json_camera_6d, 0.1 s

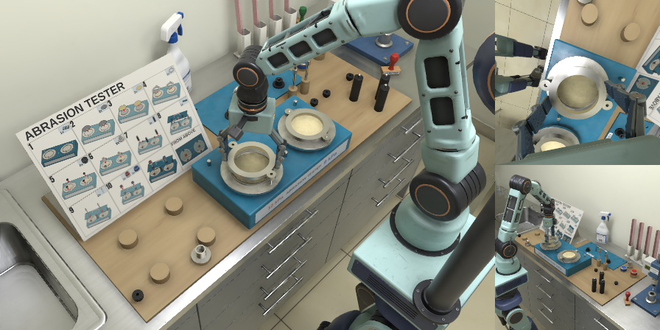R 10 -14 1143, 0 65 76, -98 -15 12, 117. Base. Camera 1002, 1 -65 -76
{"arm": {"position": [0.010, -0.014, 1.143], "rotation": [-0.189, 0.748, -0.636, -0.982, -0.145, 0.121], "gripper": 0.117}, "base": [0.000, 0.000, 0.000]}

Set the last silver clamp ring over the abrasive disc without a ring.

{"arm": {"position": [0.011, -0.010, 1.148], "rotation": [-0.190, 0.748, -0.636, -0.982, -0.146, 0.121], "gripper": 0.110}, "base": [0.000, 0.000, 0.000]}
